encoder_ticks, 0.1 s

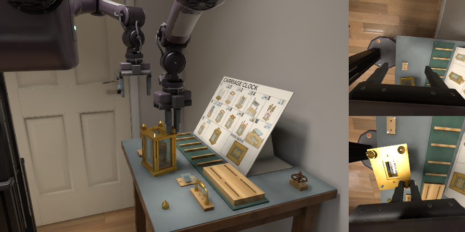R joints 90 18 -108 103 -72 -5 74, 399 -29 150, 0 0 -100, 98 18 0, 15. L joints 113 62 -122 136 -75 -1 71, 330 230 222, 0 0 -100, 100 1 0, 91. Torso joints 882. Base. Camera 169 -739 411, 30 91 -28, 95 -32 0
3067,2256,818,3222,1230,1996,2890,15,3332,2756,663,3591,1200,2040,2855,91,882,0,0,2048

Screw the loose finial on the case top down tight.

3065,2254,816,3220,1232,1993,3226,0,3330,2755,661,3590,1201,2038,2854,91,883,0,0,2048
